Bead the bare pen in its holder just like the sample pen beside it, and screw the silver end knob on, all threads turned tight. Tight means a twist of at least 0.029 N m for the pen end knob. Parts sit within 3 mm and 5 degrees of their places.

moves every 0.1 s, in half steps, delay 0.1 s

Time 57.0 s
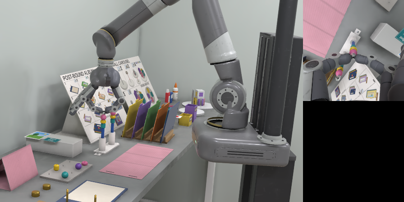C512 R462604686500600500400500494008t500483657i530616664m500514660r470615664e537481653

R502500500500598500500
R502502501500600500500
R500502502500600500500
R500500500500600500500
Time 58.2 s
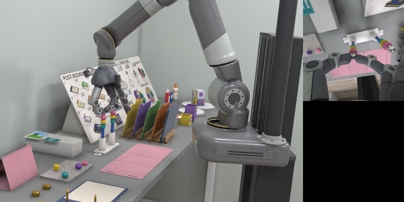C512 R462604687500600500565500576008t500483657i530616664m500514660r470615664e534482644

R501502498500602500500
R500500500500602500500
R500500500500602500500
R500502498502602500500
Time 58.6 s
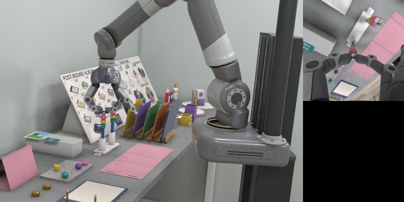C512 R462604686500600500600500507008t500483657i530616664m500514660r470615664e532483640

R500502498502586500500
R500500500500546500500
hold
hold
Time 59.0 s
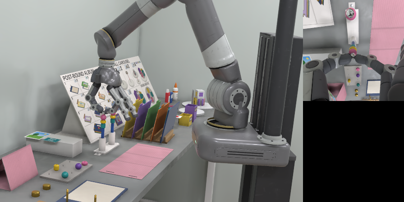C512 R462605686500600500591500458008t500483657i530616664m500514660r470615664e530484636

hold
R500500498500496500500
R500500500500490500500t500501500m500499500
R500502500500474500500t500499500m500501500
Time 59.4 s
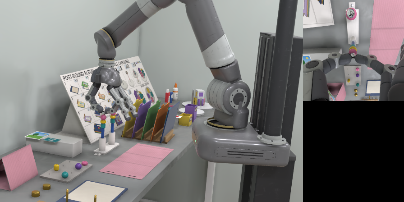C512 R462605686500600500592500460008t500483657i530616664m500514660r470615664e530484636

R500502500500456500500t500497500m500503500
R500500502500430500500t500496500m500504500
R500500502500406500500
R500500502500398500500i500502498m500502500r500502499
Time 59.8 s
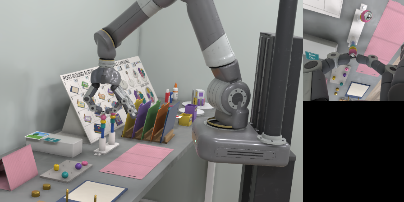C512 R462605686500600500600500502013t500480657i530616664m500517660r470615664e531483639

R500500500500398500500i500505496r500505496
R498500500500398500500i500507495m500501500r500507495
R498498500500398500500i500506495r500506495
R500498500500398500500i500503497r500504497
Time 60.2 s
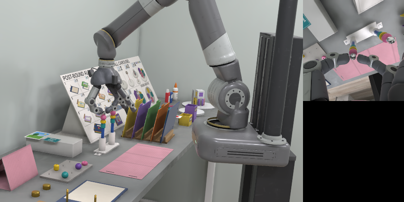C512 R462605687500600500569500573016t500479657i530622659m500518660r470622659e533482643

R500500500500400500500i500503497r500501499
R500500502500400500500r500503497
R498500500500398500500r500502498
R498500500500398500500i500505496r500503497
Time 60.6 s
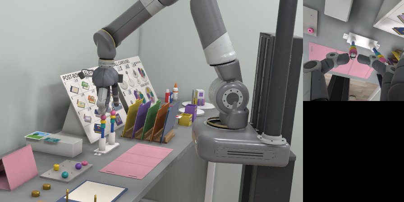C512 R462605687500600500497500600016t500479657i530621660m500519660r470623659e535482647

R500500500500400500500
R500500500500400498500i500502498
R500500500500398498500
R500500498498398500500
